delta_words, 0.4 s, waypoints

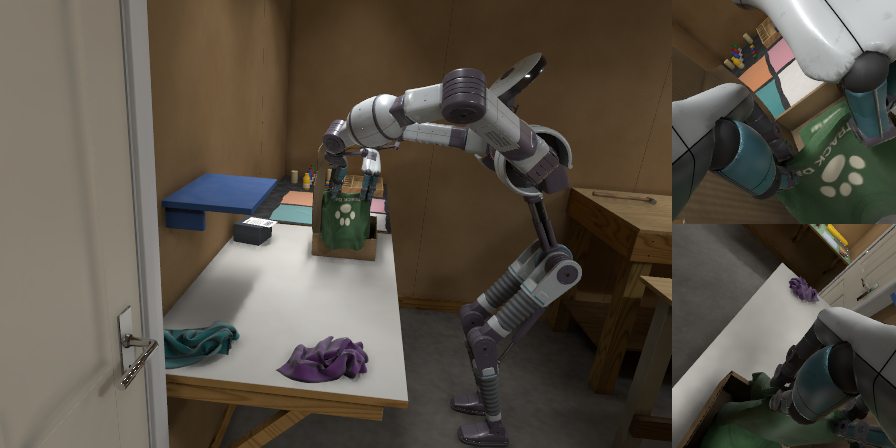R 145 439 1660, -11 99 0, -7 0 -100, 2, tips 21 41 154, 32 63 155, 6 64 155. L 26 439 1667, -11 99 1, -6 0 -100, 2, tips 22 -41 154, 33 -63 155, 6 -65 155. Base. Camera 1509, 2 32 95, 100 -7 0

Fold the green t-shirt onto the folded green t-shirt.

R right 2 down 9 away 29 tipaway 0 close 2t503534487i496480491m501488494 L right 2 down 9 away 29 tipaway 0 close 2t503465486i495521490m501510495 B500500500
